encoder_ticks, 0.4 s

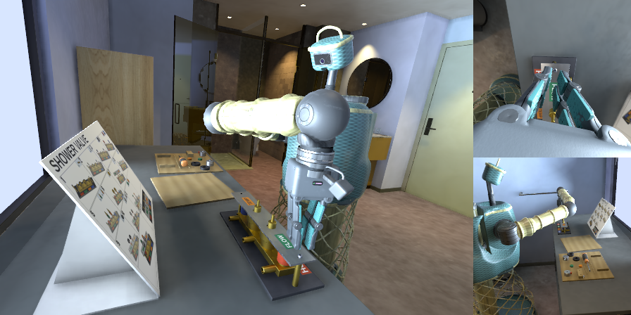R joints 97 0 95 68 -85 -97 -156, 792 247 114, 0 0 -100, 71 -71 0, 14. Torso joints 496. Base. Camera 1201 390 364, -76 -60 -25, -63 77 9
3154,2045,3127,2819,1083,943,269,14,496,0,0,2048

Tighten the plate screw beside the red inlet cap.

3145,2050,3113,2826,1081,959,271,14,496,0,0,2048
